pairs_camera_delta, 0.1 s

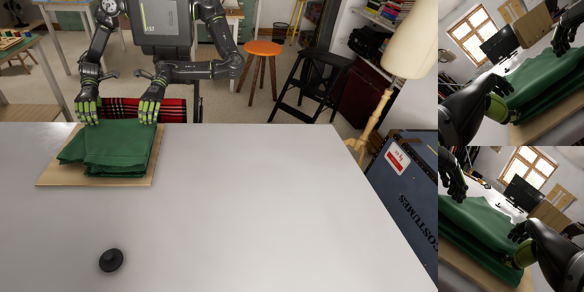R -463 -95 929, 13 97 22, 17 19 -97, 38, tips 15 20 124, 21 74 125, 4 74 125, -13 74 122, -28 76 109. L -281 -100 941, -15 96 22, 9 -21 97, 42, tips 15 -18 124, 21 -76 125, 4 -75 125, -13 -76 121, -28 -78 110. Base. Camera 618, 3 -75 -66

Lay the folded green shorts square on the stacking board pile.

R: position x=+0 y=-2 z=+1 grip=-1 thumb thumb_x=+0 thumb_y=+0 thumb_z=+0 index index_x=+0 index_y=+0 index_z=+0 middle middle_x=+0 middle_y=+0 middle_z=+0 ring ring_x=+0 ring_y=+0 ring_z=+0 little little_x=+0 little_y=+0 little_z=+0 | L: position x=+0 y=-1 z=+2 rotation rx=-0.1 ry=+0.0 rz=+0.0 grip=+1 thumb thumb_x=+0 thumb_y=+1 thumb_z=-1 index index_x=+0 index_y=+0 index_z=+0 middle middle_x=+0 middle_y=+0 middle_z=+0 ring ring_x=+0 ring_y=+0 ring_z=+0 little little_x=+0 little_y=+0 little_z=+0 | base forward=+0 left=+0 turn_left=+0.0
